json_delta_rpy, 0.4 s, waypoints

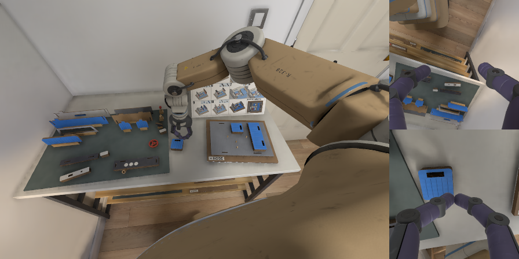R 456 -205 80, 0 0 -100, -66 -75 0, 0, tips 0 -7 147, 0 7 147. L 179 298 503, 0 1 -100, 4 100 1, 60, tips 0 39 146, 0 -38 146. Base. Head -31 52. Camera 81 -39 649, 53 -33 -78, -52 -85 0

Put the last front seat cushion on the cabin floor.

{"right": {"position": {"x": 5.3, "y": 7.1, "z": -1.3}, "rotation": {"roll": -0.1, "pitch": 0.1, "yaw": -23.0}, "grip": 0.57, "thumb": {"thumb_x": 0.0, "thumb_y": -37.2, "thumb_z": -0.7}, "index": {"index_x": 0.0, "index_y": 36.9, "index_z": 0.0}}, "left": {"position": {"x": 0.0, "y": 0.1, "z": 0.0}, "rotation": {"roll": 0.1, "pitch": 0.0, "yaw": 0.0}, "grip": 0.48, "thumb": {"thumb_x": 0.0, "thumb_y": 0.2, "thumb_z": 0.0}, "index": {"index_x": 0.0, "index_y": -0.3, "index_z": 0.0}}}
